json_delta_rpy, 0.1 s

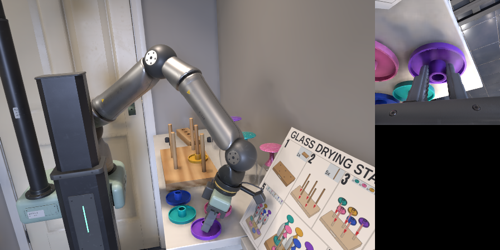R -309 -342 23, 17 39 -91, -91 41 0, 23. Base. Camera -923 -211 489, 95 -15 -28, -18 -98 -8

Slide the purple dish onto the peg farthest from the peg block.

{"arm": {"grip": 0.00}}
